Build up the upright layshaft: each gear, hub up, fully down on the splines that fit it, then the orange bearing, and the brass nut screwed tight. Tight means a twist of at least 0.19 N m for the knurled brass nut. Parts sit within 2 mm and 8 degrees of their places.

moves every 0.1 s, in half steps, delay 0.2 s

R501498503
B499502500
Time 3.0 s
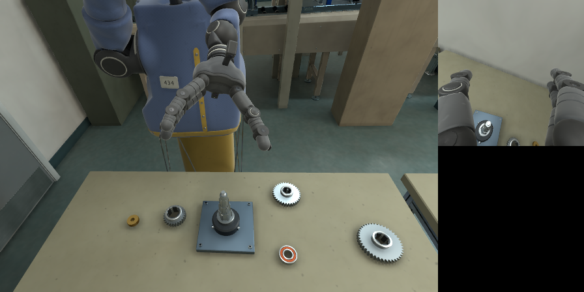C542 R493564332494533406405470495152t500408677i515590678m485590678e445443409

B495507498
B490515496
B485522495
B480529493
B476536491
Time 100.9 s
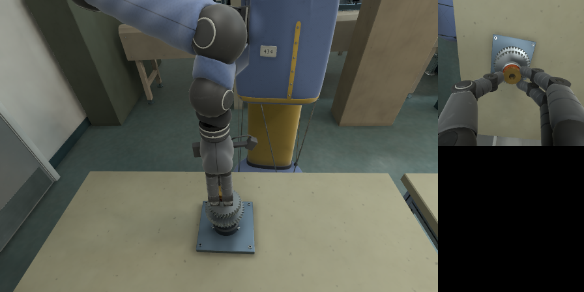C542 R491614339500600499503499400026t500476676i515526678m485523677e421512420

R511496501502528499500e519474500
R513496502502534499500e521470502
Re514486498
R513496500502506499500t500527488i500477492
hold
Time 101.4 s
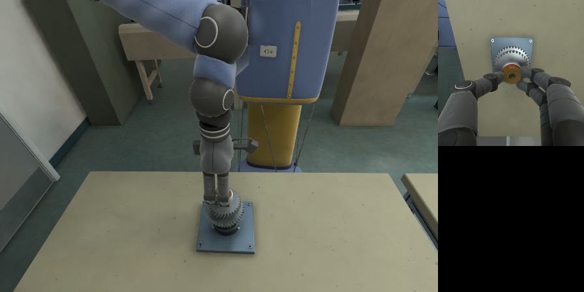C542 R491614339500600499486499401026t500476676i515526678m485522677e423507421

hold
R513498500502518499500e512486498
R512498498502536499500e515482500
R510496499502526499500e508494498
R508498500i500479492m500479492
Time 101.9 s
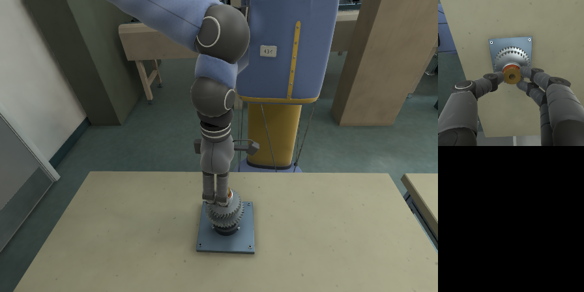C542 R492614339499600499472499404026t500476676i515525678m485523678e426503422

R506498500501502497500
hold
hold
Rt500520491i500484494m500484494
R506496500t500507497i500494498m500494498
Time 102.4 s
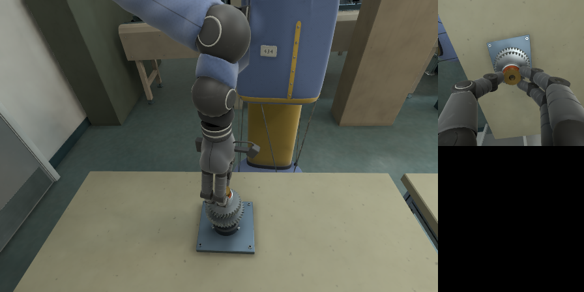C542 R492614339500600499469499405026t500476676i515525678m485524678e425503422

Rt500499500i500501500m500501500
R504496501502492499500t500498500i500502500m500502500
R503496501502458499500t500497500i500504500m500504500
R503498501500422500500t500497500i500505500m500504500e511484503
R501498502500404500500i500503500
R501496502500402500500m500502500e514478506
R499496503500402500500t500499500m500502500
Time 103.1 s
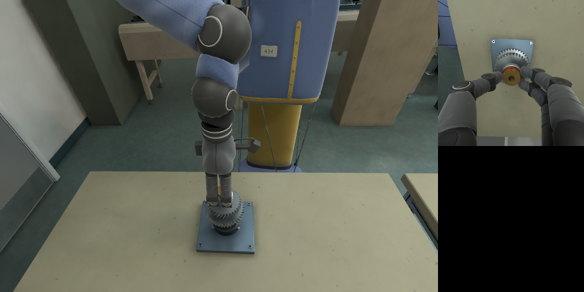C542 R492614339500600500499500400034t500472676i515529678m485527678e427501422

R501496502500402500500t500498500e516478503
R502496499500404500500
R502498499500404500500t500499501i500499500m500499500e520476502
R501498502500428500500t500508501i500491500m500491500
R503496501500470500500t500511500i500488500m500488500e497508497
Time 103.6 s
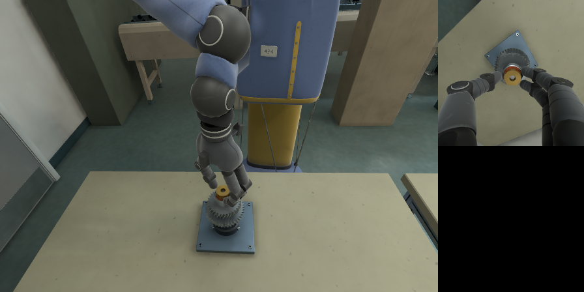C542 R492614339500600500580500440038t500469676i515530678m485530678e431494424

Rt500508500i500493500m500493500
R501498502t500507497i500495498m500496498
R501498502500526500500t500518492i500486494m500487494e484528490
R503498503500562500500t500528486i500477490m500478490
R501498504500560500500t500527487
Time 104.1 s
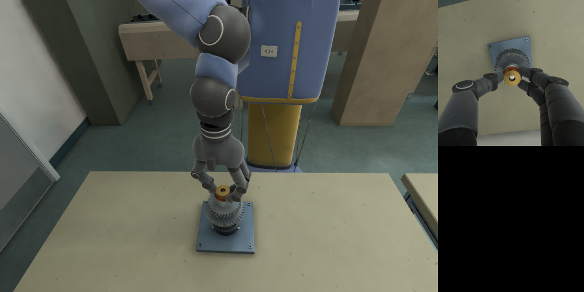C542 R492614339500600500594500467028t500475677i515525679m485525679e430494424

R503498503501530502500t500529487i500474490m500475491
Ri500473489
hold
hold
R504496505501524502500
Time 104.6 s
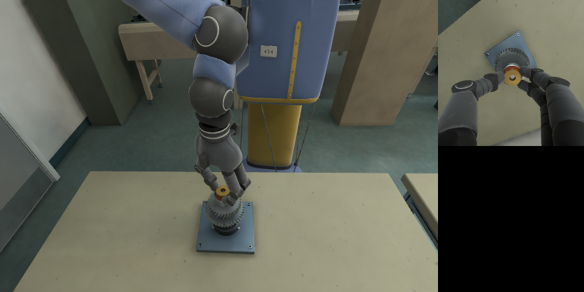C542 R492614339501600499579499438026t500477676i515526679m485525678e428498424

R506496505501562502500e499516490
R505498503503562501500
R505498503503530501500
hold
hold
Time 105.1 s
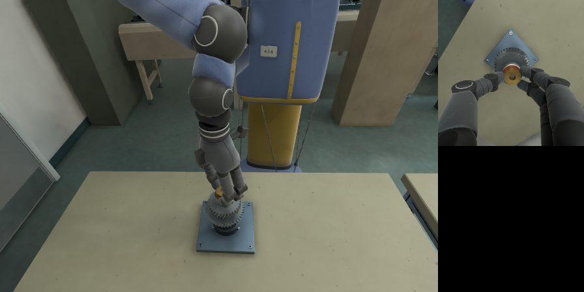C542 R491614339501600499556499417025t500477676i515526679m485524678e426500424

Rt500520492i500480493m500484494
Rt500506498i500494498m500495498
Rt500499500i500501500m500501500
Rt500498500i500502500m500502500
R508498504t500497500i500503500m500503500
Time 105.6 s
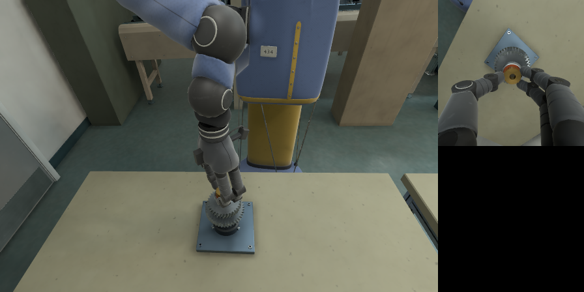C542 R491614339501600499553499415026t500476676i515526679m485523678e426500423

Rt500496500i500504500m500505500
Rt500486500i500511500m500515500
Rt500484500i500511499m500515500
R503482503t500489500m500510500
R503460503
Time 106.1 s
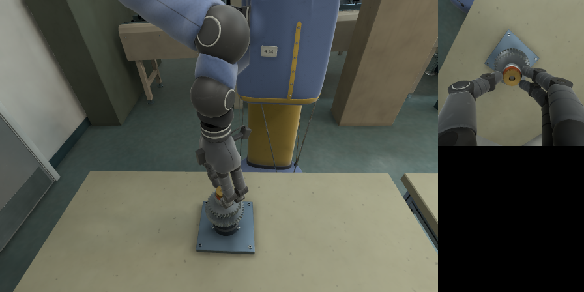C542 R492614339500600500553500415040t500468676i515532679m485530678e427500423

R503432516494500502500
R504414534486500502500e477456553
R504408553475500501500e457454576
R504420566469500501500e443468585
R506436559473500502500
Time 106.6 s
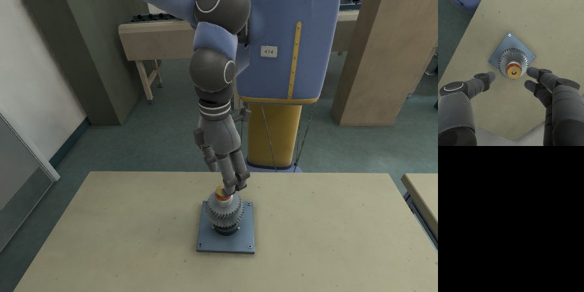C542 R492601342500600494553495415060t500458676i515540678m485540678e424493430

R504458539484500501500
R505480517492500500500
hold
hold
hold
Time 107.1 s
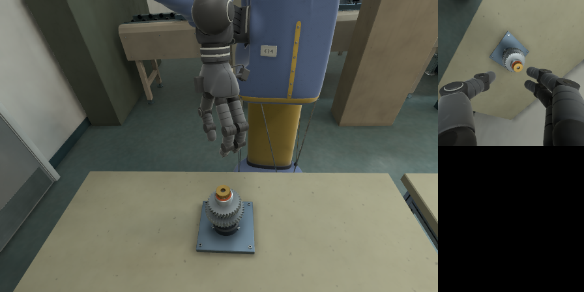C542 R493587354498596474553478418060t500458676i515540678m485540678e414487447

R501496504
hold
hold
hold
hold
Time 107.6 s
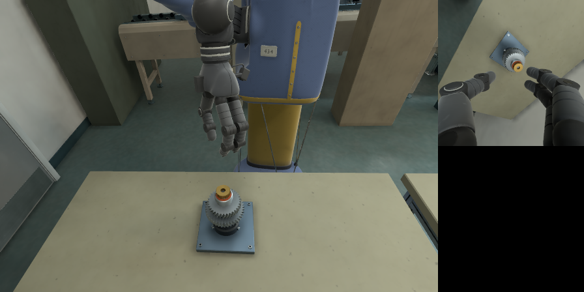C542 R493587354499597474553479418060t500458676i515540678m485540678e414487447

hold
hold
hold
R504498501
hold
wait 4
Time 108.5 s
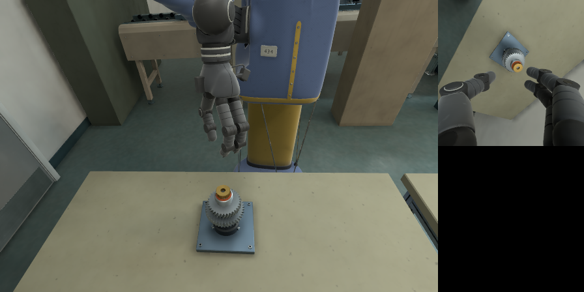C542 R493587354498597474553479418060t500458676i515540678m485540678e414487447

hold
hold
hold
hold
hold
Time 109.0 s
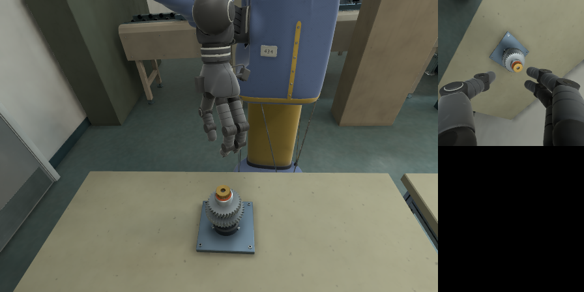C542 R493587354499597474553479418060t500458676i515540678m485540678e414487447

done
